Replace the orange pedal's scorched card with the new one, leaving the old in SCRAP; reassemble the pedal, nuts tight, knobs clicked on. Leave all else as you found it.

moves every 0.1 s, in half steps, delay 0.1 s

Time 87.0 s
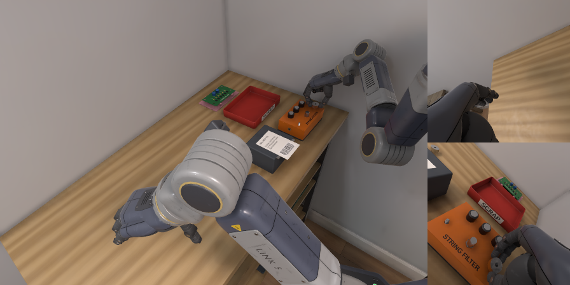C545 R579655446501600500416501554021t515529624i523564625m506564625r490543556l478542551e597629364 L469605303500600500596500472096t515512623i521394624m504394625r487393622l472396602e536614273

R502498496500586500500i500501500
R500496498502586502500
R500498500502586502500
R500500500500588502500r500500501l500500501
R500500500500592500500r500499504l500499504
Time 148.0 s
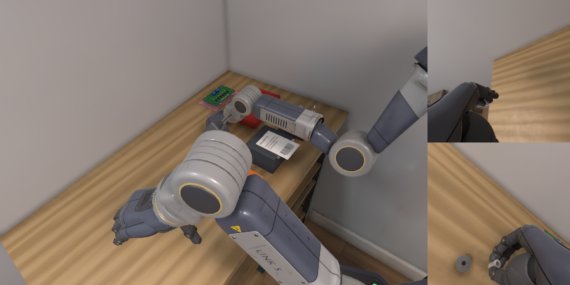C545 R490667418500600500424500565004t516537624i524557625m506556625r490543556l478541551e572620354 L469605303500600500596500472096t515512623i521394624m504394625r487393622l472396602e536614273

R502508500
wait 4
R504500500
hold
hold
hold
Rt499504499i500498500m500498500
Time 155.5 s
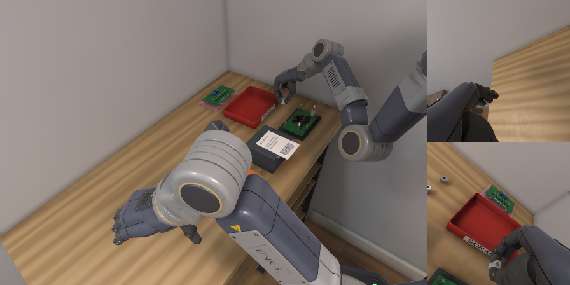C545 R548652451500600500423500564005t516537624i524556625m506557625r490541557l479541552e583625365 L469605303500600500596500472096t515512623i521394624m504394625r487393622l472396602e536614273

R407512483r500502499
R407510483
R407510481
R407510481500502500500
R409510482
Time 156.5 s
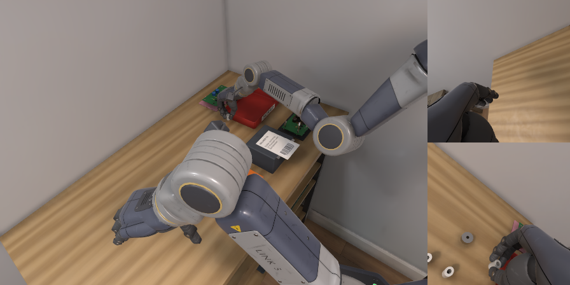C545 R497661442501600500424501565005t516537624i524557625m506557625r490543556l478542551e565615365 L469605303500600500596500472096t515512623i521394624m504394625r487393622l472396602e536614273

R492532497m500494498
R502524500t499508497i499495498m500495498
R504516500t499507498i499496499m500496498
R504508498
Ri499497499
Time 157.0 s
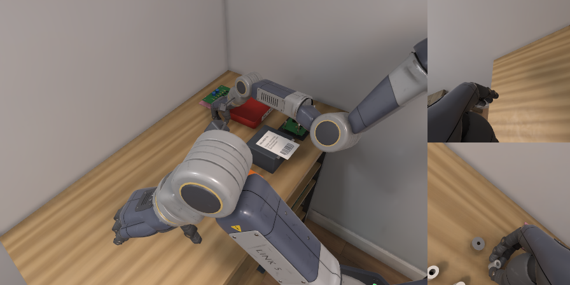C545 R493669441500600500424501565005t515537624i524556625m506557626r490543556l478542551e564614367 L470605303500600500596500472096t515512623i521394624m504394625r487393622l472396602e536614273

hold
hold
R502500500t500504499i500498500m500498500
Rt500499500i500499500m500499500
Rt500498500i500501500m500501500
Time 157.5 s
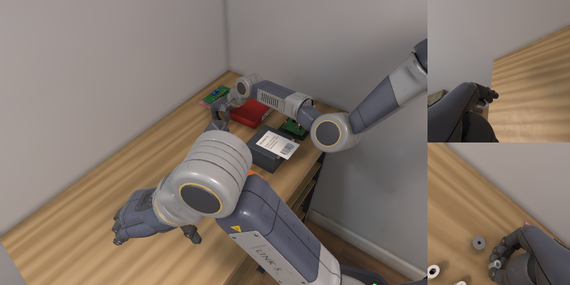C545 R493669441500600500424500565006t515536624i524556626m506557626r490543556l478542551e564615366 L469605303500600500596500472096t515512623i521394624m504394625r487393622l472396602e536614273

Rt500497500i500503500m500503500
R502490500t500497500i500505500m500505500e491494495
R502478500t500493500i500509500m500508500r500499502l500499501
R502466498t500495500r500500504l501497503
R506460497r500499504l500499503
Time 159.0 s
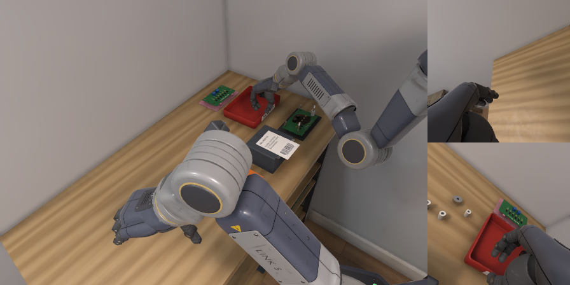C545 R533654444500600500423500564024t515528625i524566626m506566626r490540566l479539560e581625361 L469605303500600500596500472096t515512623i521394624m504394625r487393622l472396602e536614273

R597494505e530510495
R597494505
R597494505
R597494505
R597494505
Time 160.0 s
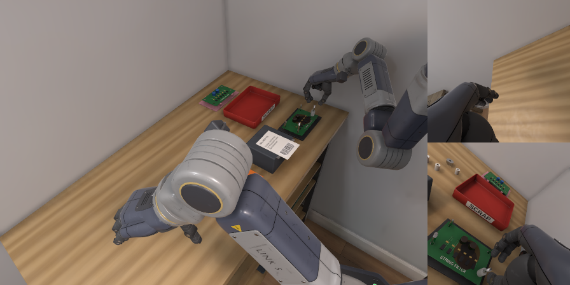C545 R579652447500600500423499564024t515528625i524566626m506566626r490540566l479539560e593628362 L470605303500600500596500472096t515512623i521394624m504394625r487393622l472396602e536614273

R502498498
hold
R502500498
R500506498500502500500
R500516498
R500530498
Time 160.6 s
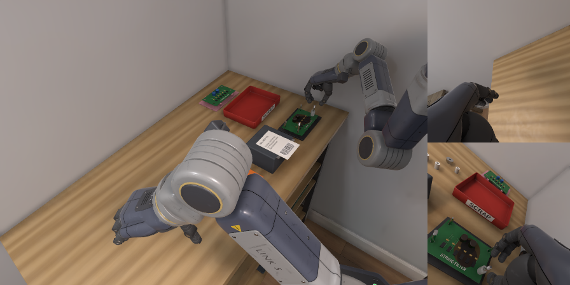C545 R579653447500600500423500564024t515528625i524566626m506566626r490540566l479539560e594628362 L469605303500600500596500472096t515512623i521394624m504394625r487393622l472396602e536614273

R502542498
R502540498
R502534498
R502524498
R502516498
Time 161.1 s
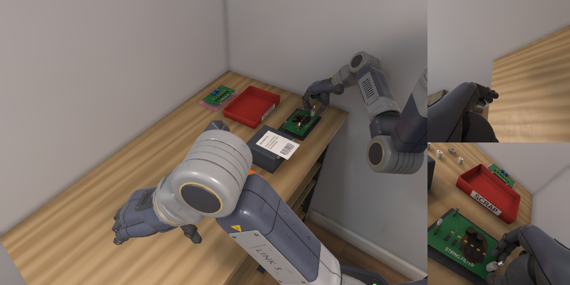C545 R579663447500600500423500564024t515528625i524566626m506566626r490540566l479539560e598629359 L470605303500600500596500472096t515512623i521394624m504394625r487393622l472396602e536614273

R502508500
hold
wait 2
Rt500506500i499494500m500494500
R500498498500502500500
Rt500506500i500493500m500494500
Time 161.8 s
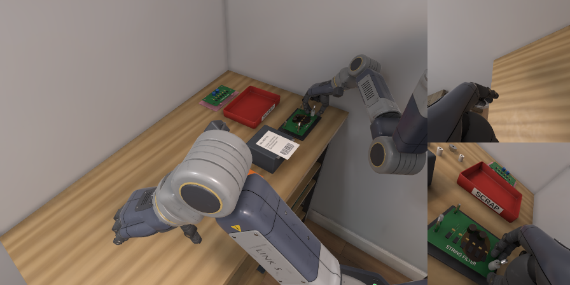C545 R579665447500600500423500564021t515529625i524565626m506565626r490540566l479539560e599629358 L469605303500600500596500472096t515512623i521394624m504394625r487393622l472396602e536614273

R502498498t500505500i500493500m500494500
Rt500505500i500493500m500494500
Rt500500499i500493499m500498499
Rt500505498i499497498m500498498
R502500498500498500500t501510497i499497498m500496497r500501498l500500498
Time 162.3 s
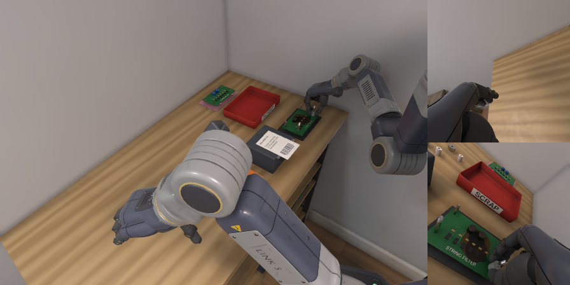C545 R579664447500600500424500565007t515534625i524555626m506557626r490540566l479539560e600629358 L469605303500600500596500472096t515512623i521394624m504394625r487393622l472396602e536614273

Rt501512496i499497498m500494497r500500497l501500497
R502496500500500500500t501509497m500496498r500500497
R502488500r500500497l501501497
R502478498r500500497
R500466498t500508498m499496499r500500497l500500498
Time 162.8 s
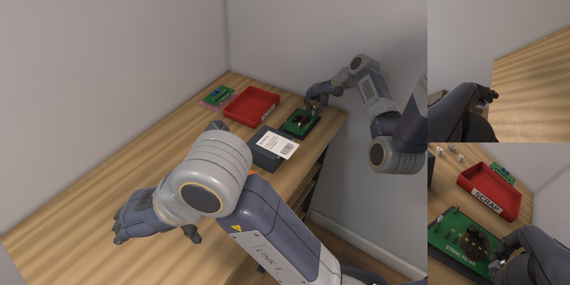C545 R579664447500600500423500564005t516536624i524556625m507557625r490540563l479539556e599629358 L470605303500600500596500472096t515512623i521394624m504394625r487393622l472396602e536614273

R500456498r500500497l500500498
R502448498e468494518
R498444498r500501498l500501498
R473452493
R446464486
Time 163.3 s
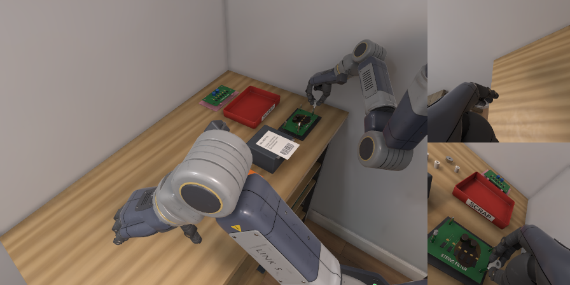C545 R579652447500600500423500564005t516536624i524556625m506557626r490540559l479540553e593628362 L470605303500600500596500472096t515512623i521394624m504394625r487393622l472396602e536614273

R425484480r499501498l500501499
R413502480
R409514480
R409516480
R411516478
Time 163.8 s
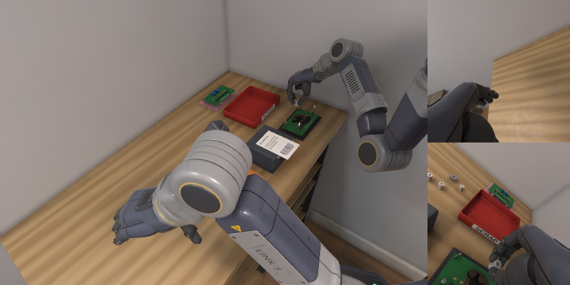C545 R558649443500600500423500564005t516537624i524556625m506557626r490542556l478541551e592628359 L469605303500600500596500472096t515512623i521394624m504394625r487393622l472396602e536614273

R409516478
R409516478e471492493
R409516480
R411516480t499507498m500495498r500501500
R411516480t499508498
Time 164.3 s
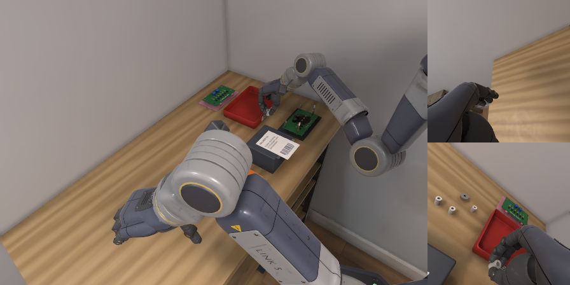C545 R533654437500600500423501564005t516537624i524556625m506557626r490542556l478541551e587626357 L469605303500600500596500472096t515512623i521394624m504394625r487393622l472396602e536614273

R411518480t499509497i498495498r500501499
R413520480
R425530482t499511496m500494497
R442538485i499494498
R471538491
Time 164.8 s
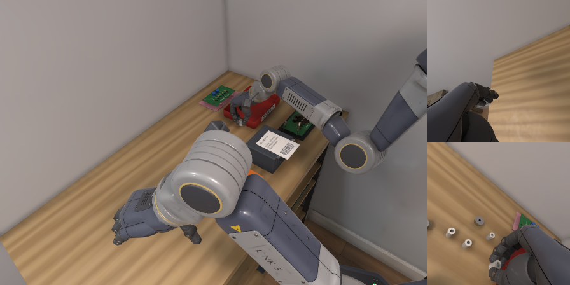C545 R509660433501600500423501564005t515537624i523556625m506557626r490543556l478542551e577623357 L469605303500600500596500472096t515512623i521394624m504394625r487393622l472396602e536614273

R494532497
R504526500
R504518500
R502508500500502500500
hold
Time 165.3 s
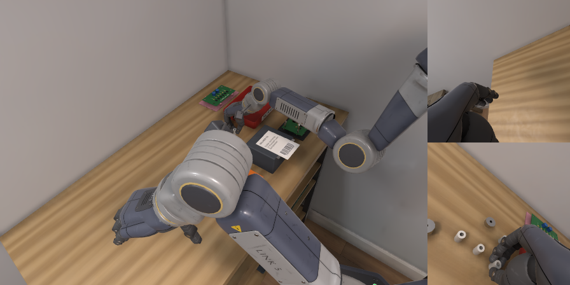C545 R505669432500600500423500564005t515537624i524555625m506556625r490543556l478542551e576623358 L470605303500600500596500472096t515512623i521394624m504394625r487393622l472396602e536614273

hold
hold
Rt500506499i499498500m500497499
Rt500501500i500499500m500499500
Rt500499500i500501500m500502500
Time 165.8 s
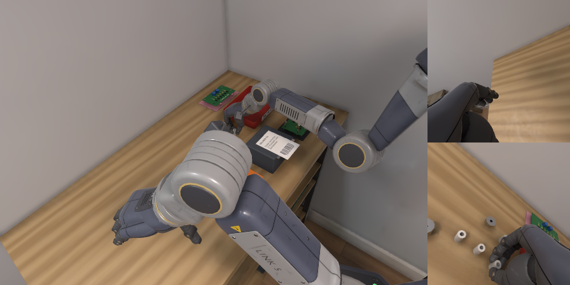C545 R504669432500600500424500565005t515536624i524555625m506556625r490543556l478542551e576622358 L469605303500600500596500472096t515512623i521394624m504394625r487393622l472396602e536614273

R502498498t500498500i500503500m500503500
R502490498t500497500i500504500m500504500
R502478500t500492500i500509500m500509500r500499502l500499502
R502466500t500494500m500507500r500497503l500499504
R506458499r500498506l500499503
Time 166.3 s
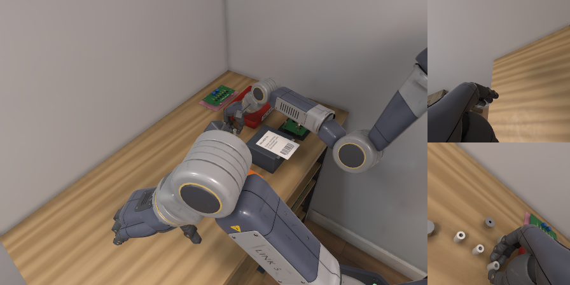C545 R505667432500600500424500565016t515531625i524561626m506562626r490542556l478541552e576622357 L469605303500600500596500472096t515512623i521394624m504394625r487393622l472396602e536614273

R529454503r500499504l501498503e500500496
R557454509l501498503e514506496
R584466514r500500502l501499503e532514498
R599480519500498500500r500500502e542518501
R603490520r500500502l501500502
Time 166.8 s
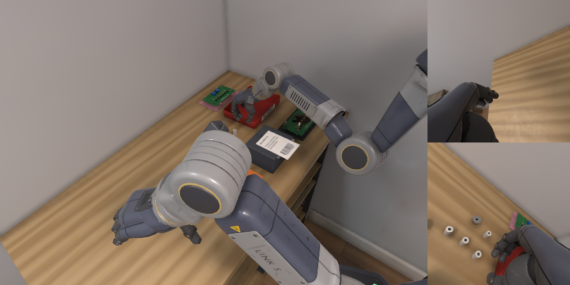C545 R516656433500600500424500565024t515527625i524566626m506567626r490540562l479539557e580624357 L469605303500600500596500472096t515512623i521394624m504394625r487393622l472396602e536614273

R603492520r500500502
R603492518r500500502
R603492518l500501501
R601494519500498500500
R597494517
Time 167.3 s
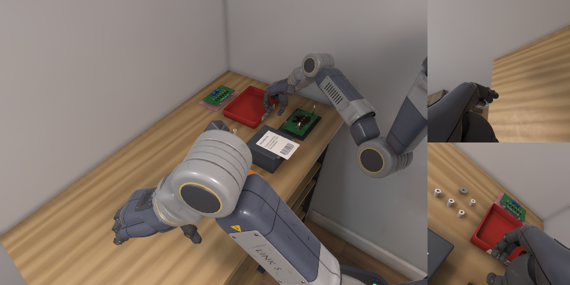C545 R544654439500600500423500564024t515527625i524566626m506567626r490540566l479539559e593628357 L469605303500600500596500472096t515512623i521394624m504394625r487393622l472396602e536614273

R578494513
R555496510
R531498505
hold
hold
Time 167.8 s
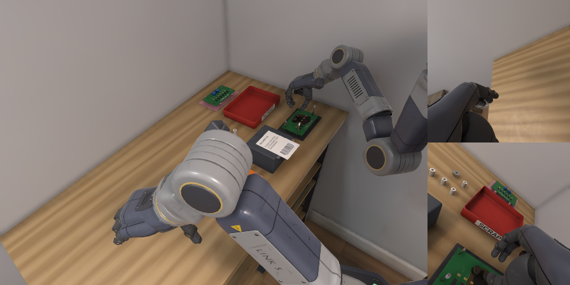C545 R562653442500600500423500564024t515527625i524566626m506567626r490540566l479539560e596629358 L470605303500600500596500472096t515512623i521394624m504394625r487393622l472396602e536614273

hold
R500520498
R500542498
R502548498
R502544498
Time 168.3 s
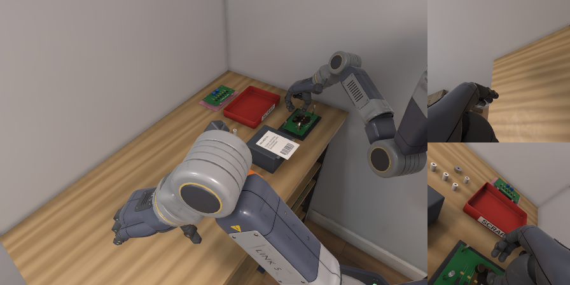C545 R562659442500600500423500564024t515527625i524566626m506567626r490540566l479539560e599629357 L469605303500600500596500472096t515512623i521394624m504394625r487393622l472396602e536614273

R502534498
R502524498
hold
R502502498
hold
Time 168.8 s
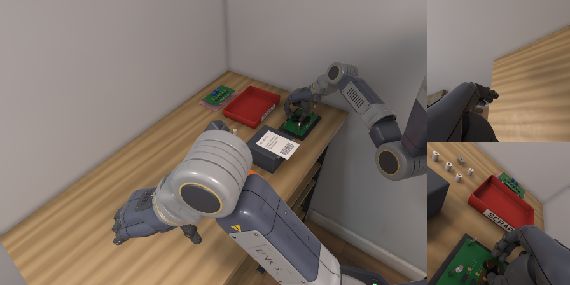C545 R562666442500600500423500564024t515527625i524566626m506567626r490540566l479539560e603630355 L469605303500600500596500472096t515512623i521394624m504394625r487393622l472396602e536614273

hold
R502498500500502500500t500506500i500494500m500494500
hold
Rt500506500i500494500m500494500
Rt500505500i500494500m500494500
Rt500505500i500494500m500494500
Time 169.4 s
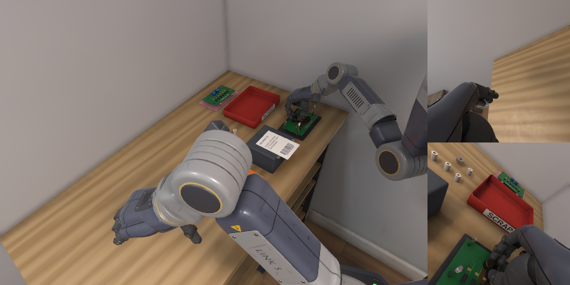C545 R562666442500600500423500564011t515534625i524559626m506560626r490540566l479539560e603630355 L469605303500600500596500472096t515512623i521394624m504394625r487393622l472396602e536614273

Rt500505500i500493500m500494500
Rt501505498i499497498m500498498
R502500498t501513495i498494497m500495496r500501498l500500498
Rt502520492i497491496m499492495r500500497
R502496498t502520492i498490496m499491496r500500497l501500497
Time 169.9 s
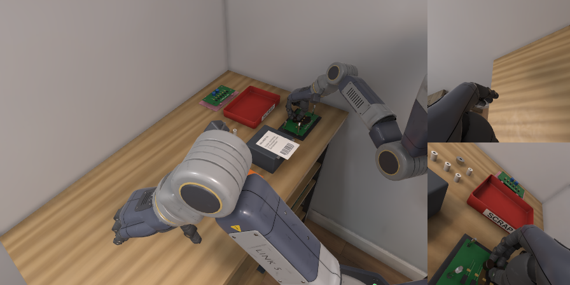C545 R562666442500600500423500564005t515536624i524556626m507556625r490540565l479539559e603630355 L469605303500600500596500472096t515512623i521394624m504394625r487393622l472396602e536614273

R502486498i498489496r500500497
R502474498r500500497l501501498
R502460498r500500497l500500498
R502450500
R502438500r500501497l500500498
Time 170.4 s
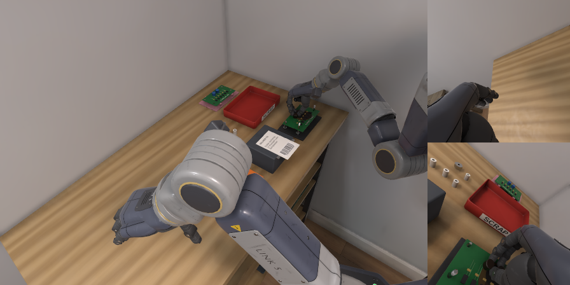C545 R562659442500600500423500564004t515538624i524556626m506556625r490540560l479540555e602629356 L469605303500600500596500472096t515512623i521394624m504394625r487393622l472396602e536614273

R498434500e444490519
R477446513r500501498l500501498e429484526
R455466527498498500500
R438490541r500501498l500501498
R429508546500500500500
